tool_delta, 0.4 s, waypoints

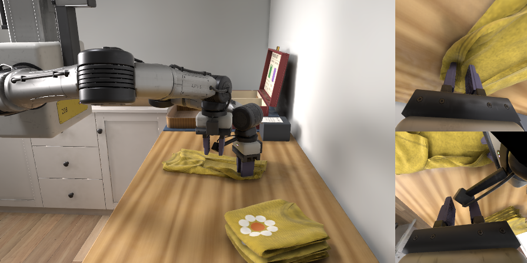R 43 315 814, 0 100 0, 98 0 -19, 29. L 142 410 875, 0 100 0, -26 0 97, 22. Base. Camera 427, 0 31 95, 100 1 0

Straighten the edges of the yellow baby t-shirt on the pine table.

R500500500 L500506501500500500504 B500500500
